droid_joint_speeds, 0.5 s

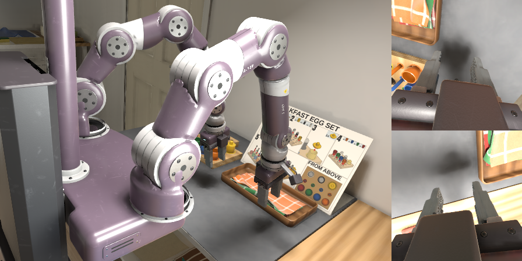R joints 1 24 31 103 2 11 -93, 456 -196 925, 20 0 -98, 98 1 20, 50. L joints -22 30 26 97 -15 16 -54, 465 47 926, 20 0 -98, -98 0 -20, 50. Torso joints 752. Base. Camera -264 -609 1474, 62 66 -42, 76 -64 11

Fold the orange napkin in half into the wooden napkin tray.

[0.17, -0.31, 0.02, 0.35, -0.01, 0.22, -0.16, 0.05, 0.28, -0.32, -0.01, 0.45, 0.43, 0.12, -0.68, 0.04, 0.000, 0.000, 0.000, 0.000]
